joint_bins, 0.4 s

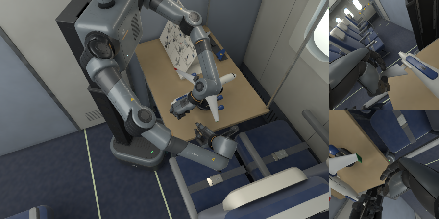R joints 55 50 -79 45 -56 95 -141, 490 -217 996, -74 65 -15, 11 -10 -99, 19, tips 17 29 124, 25 65 124, 6 65 124, -13 40 67. L joints 70 10 -82 59 -67 73 85, 389 -163 991, 0 2 -100, 85 53 1, 5, tips 17 -29 108, 25 -59 109, 6 -44 66, -13 -42 58. Torso joints 814. Base. Camera 530 -736 1939, -20 51 -84, 96 27 -6

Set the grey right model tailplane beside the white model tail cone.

128 128 128 128 128 128 128 52 128 128 128 128 128 128 128 128 128 128 128 128 126 133 127 136 127 126 131 0 128 128 128 128 128 128 128 128 128 128 128 128 128 128 128 128
